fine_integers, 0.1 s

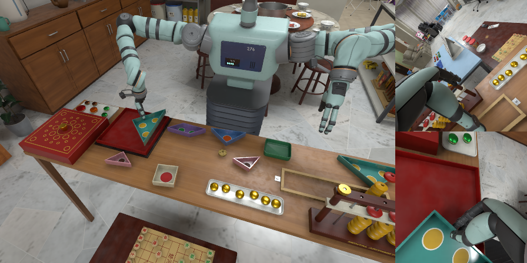R 375 -391 69, 36 37 -86, -61 -60 -52, 2, tips 13 31 104, 17 44 106, 3 46 105. L 451 301 301, 0 0 -100, -100 0 0, 81, tips 13 10 103, 18 -89 104, 3 -90 105. Base. Camera 1030 103 727, -68 -23 -70, -31 95 -1
37525,-39100,6863,-24252,10068,-2695,183,1272,3062,10416,1748,4420,10590,318,4591,10464,45109,30089,30137,22212,-22189,-17,8060,1269,1033,10331,1783,-8905,10425,343,-8954,10524,0,0,0

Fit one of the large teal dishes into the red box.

37355,-39032,6244,-24213,10291,-2714,60,1273,4161,10115,1682,3596,10281,339,4387,10387,45084,30102,30142,22215,-22194,-3,8060,1269,1033,10331,1783,-8905,10426,343,-8954,10524,8,8,0
